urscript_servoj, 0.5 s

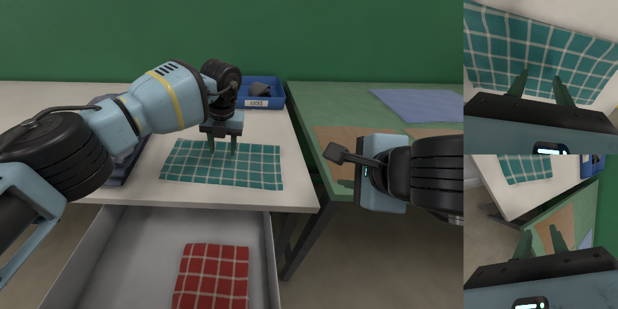R joints 135 58 -95 141 -125 88 1, 487 -233 951, 70 -8 -71, 71 -9 70, 36. L joints 122 1 -84 49 -95 94 39, 644 27 873, 2 1 -100, -15 -99 -2, 50. Torso joints 326. Base. Head 0 42. Camera 223 0 1233, 74 0 -67, 0 -100 0
servoj([2.3646, 1.0106, -1.6526, 2.4632, -2.1835, 1.5434, 0.0214]) # right
rq_move(171) # right
servoj([2.1332, 0.0224, -1.4681, 0.8528, -1.6651, 1.6441, 0.6799]) # left
rq_move(139) # left
set_torso([0.326])
set_base([0.000, 0.000, 0.0000])
set_head([0.0001, 0.7329])

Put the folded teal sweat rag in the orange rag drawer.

servoj([2.3640, 1.0141, -1.6526, 2.4630, -2.1843, 1.5410, 0.0184]) # right
servoj([2.1204, -0.0125, -1.4689, 0.7799, -1.6632, 1.6347, 0.6881]) # left
set_head([-0.0026, 0.7324])
